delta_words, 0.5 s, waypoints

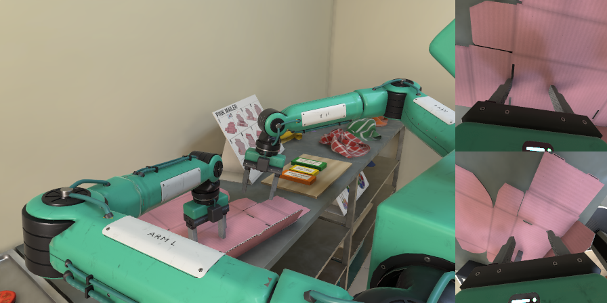R 72 415 824, -21 98 -7, 95 19 -25, 70. L -68 486 695, 0 100 0, 76 0 65, 79. Base. Camera 501, -1 33 94, 100 4 0

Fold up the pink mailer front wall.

R left 19 down 26 away 60 tipaway 5 ccw 31 tipright 4 L down 18 near 1 tipnear 1 open 1
